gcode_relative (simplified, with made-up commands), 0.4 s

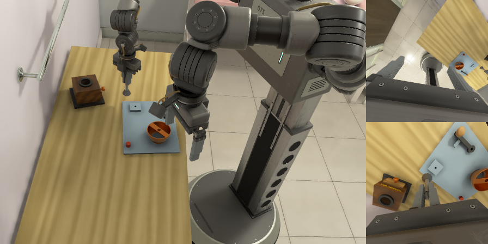R 433 -416 155, 0 0 -100, -50 87 0, 11. L 581 252 554, 0 0 -100, 0 -100 0, 110. Base. Camera 921 727 1194, -41 -57 -71, -87 48 11

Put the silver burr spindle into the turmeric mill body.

T1 G91 G1 X59.4 Y-55.7 Z24.8 A-0.1 B-0.2 C15.7 S0.0
